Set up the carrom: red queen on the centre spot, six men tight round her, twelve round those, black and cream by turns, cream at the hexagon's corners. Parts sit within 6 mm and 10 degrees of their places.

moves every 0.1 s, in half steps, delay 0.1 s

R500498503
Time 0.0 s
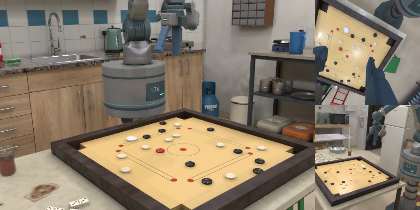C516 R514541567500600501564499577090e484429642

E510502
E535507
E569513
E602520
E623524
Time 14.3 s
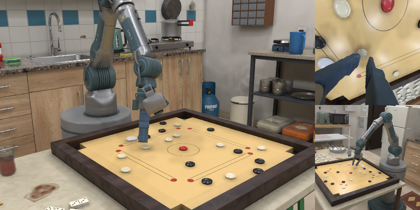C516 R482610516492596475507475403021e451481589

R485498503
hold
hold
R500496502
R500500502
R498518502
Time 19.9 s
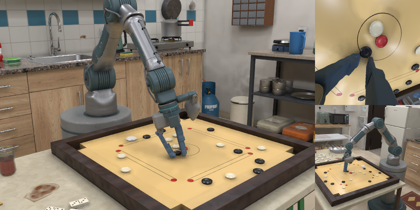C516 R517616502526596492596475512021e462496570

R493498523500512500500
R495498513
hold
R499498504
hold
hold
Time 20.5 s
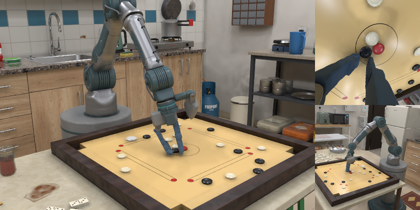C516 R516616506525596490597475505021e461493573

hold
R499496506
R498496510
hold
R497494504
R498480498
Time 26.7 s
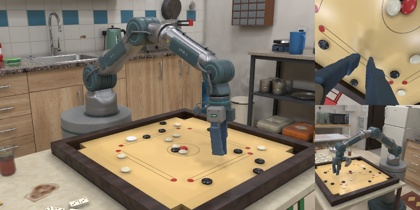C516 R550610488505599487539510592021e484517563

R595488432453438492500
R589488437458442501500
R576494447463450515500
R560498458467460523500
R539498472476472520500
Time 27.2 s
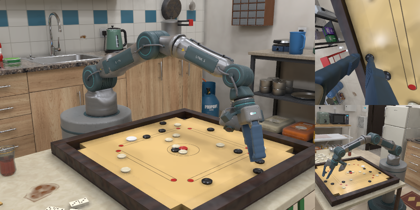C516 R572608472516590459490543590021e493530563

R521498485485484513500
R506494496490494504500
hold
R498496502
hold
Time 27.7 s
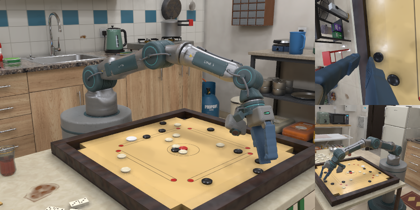C516 R576608468513587452478550584021e498539563

R496500502
R486506500500508500500
R478514498500516500500
R482516499500514500500
R490514503
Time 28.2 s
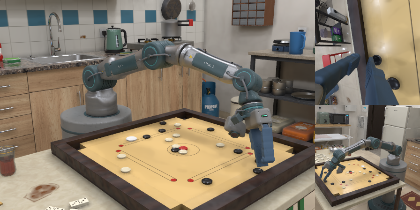C516 R574611468510587451483550585021e498539563

R496512502
R496512504
R493508507
R487504513
R480504518
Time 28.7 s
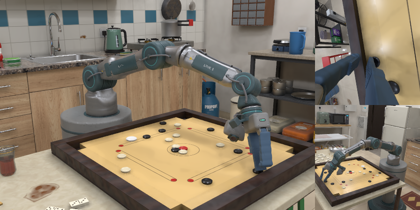C516 R573613468509586450484550585021e498539563

R476506520
R478506520
R480504518
R487492513
R493480507
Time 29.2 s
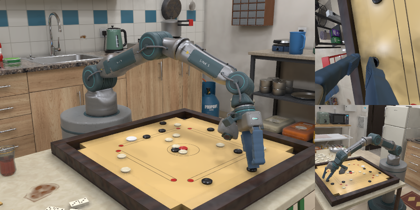C516 R569613472509586450484550585021e496531565

R500470504
R506468503
R513480505
R515490505
R511496505
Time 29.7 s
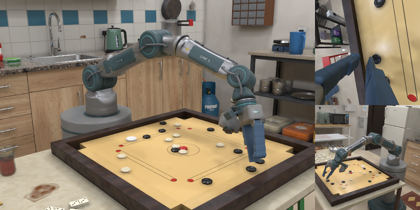C516 R570609472509587451484550585021e495529566

hold
hold
hold
R500496502507508491500
R502496502516518480500
R504494500525528467500
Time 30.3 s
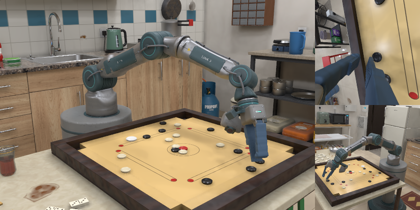C516 R571608473510587452487549586021e496531565

R504492499531534456500
R504490499536540446500
R506490499539546441500
R508496498542552448500
R508498497547554459500
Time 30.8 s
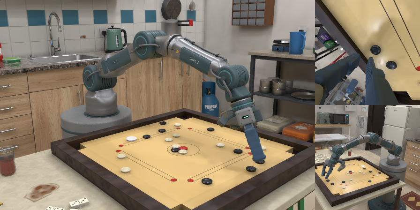C516 R573607472532590470530520593021e489529560

R506502499545548469500
R505500502538538479500
R502500503526526485500
R502498503516514491500
R500498503507506496500
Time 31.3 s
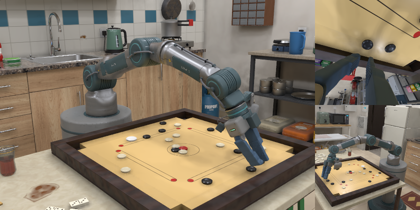C516 R575608471546588486563479575021e486536553

hold
hold
hold
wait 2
R497518503500502500500
R495536504500504500500
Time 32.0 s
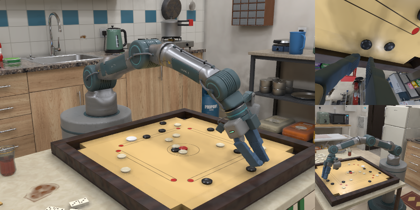C516 R575608471547587488565475572021e486537553

R492534509
R489510512
R479496524503500503500
R467498535507498507500
R456500547512496513500
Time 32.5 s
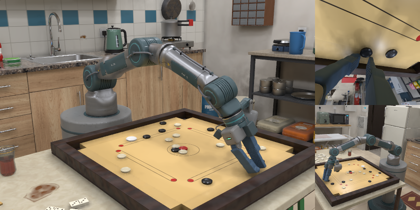C516 R573614473546588488566475571021e486534554

R451500554516494518500
R448500559516492518500
R446500560514492517500
R445500559513490515500
R444500558513488516500
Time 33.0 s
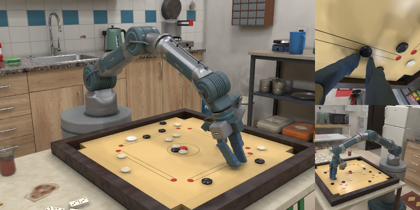C516 R563615485536593499566475571021e483524557

R443500557511486514500
R442500556510484510500
R440498554507482507500
R439498552504482507500
R440496551503482505500
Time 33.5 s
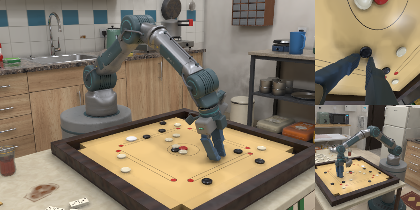C516 R547616500525596512559475577021e478514561

R442496547501482502500
R451498540501486502500
R463498529501492502500
R477498517501496502500
R487498510
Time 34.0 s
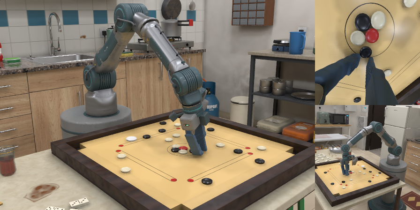C516 R534616510522596515549476584021e472505566

hold
hold
hold
R500480500
R504464500500498500500
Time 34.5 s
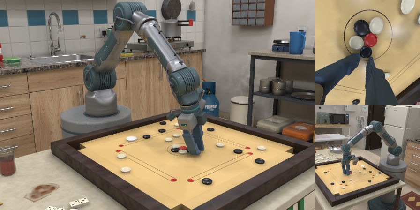C516 R533616511521596516548476584021e471504566

R524462509500490500500
R545474524500480500500
R577488540500466500500
R596494553500454500500
R599498555500454500500
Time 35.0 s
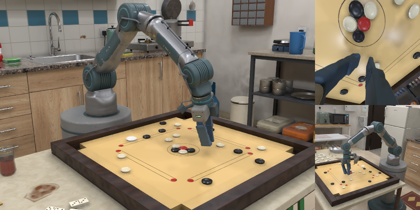C516 R544610517518596519533476591021e475505569

R585498549500460500500
R558498534500472498500
R533498521500482498500
R512496510
R504496504500498498500
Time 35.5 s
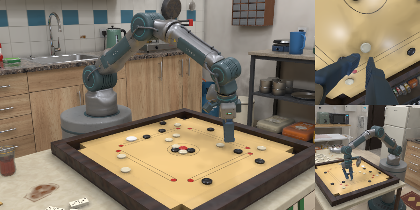C516 R560610525512597523507476597021e488513571

hold
hold
R500518504
R498536506500502500500
R494534506
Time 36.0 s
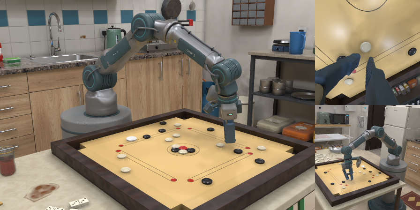C516 R561612526512596523507476597021e488514571

R484512503
R466498507500492500500
R450496508500480500500
R431498510500466500500
R421498508500456500500
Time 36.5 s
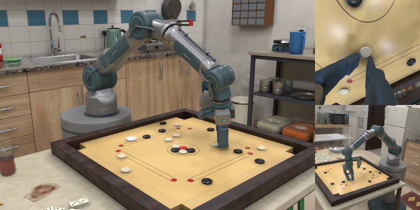C516 R555615527511596524501475597021e486512570

R414498504500448502500
R418496498500446502500
R432498495499456502500
R448496493499468502500
R468498496501482503500
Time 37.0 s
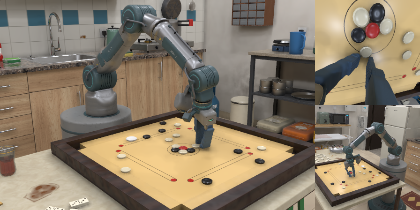C516 R534616526500596526460476588021e479506570

R483498497
hold
hold
hold
R496496499
R494496498
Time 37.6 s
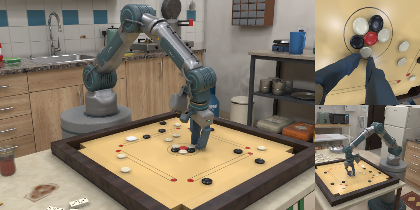C516 R531616526498596527455475586021e478506570

R494496498
R497494501
R501480503
R504466508
R512466522498496499500
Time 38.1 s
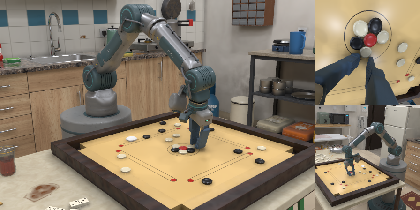C516 R530614525498596527456475586021e477505570

R520476542498492499500
R532488567500488500500
R541494588500484500500
R550496604500482500500
R550496614500480500500
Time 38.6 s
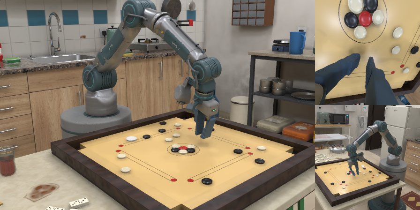C516 R537610537496596526449476582021e480501577

R554496616501480498500
R552496612501480499500
R545498600503482500500
R538496580500484500500
R524498554501490499500
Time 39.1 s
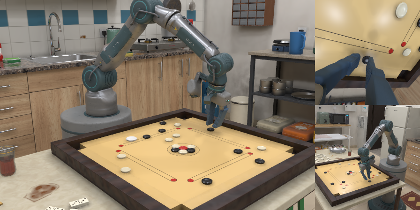C516 R550610565491596525435476572021e487498591

R514496532502494499500
R504498515
hold
hold
hold
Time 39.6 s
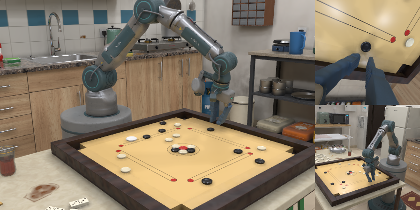C516 R554610573490596525431475568021e489498595

hold
R497518502
R492538503
R490534500
R485514491
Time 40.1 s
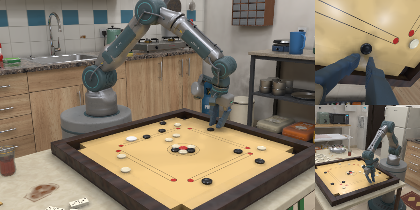C516 R553615573490596525431475568021e490499594

R477500477499502498500
R465498466500504500500
R453498458500502500500
R445498449500496500500
R441496445498490501500
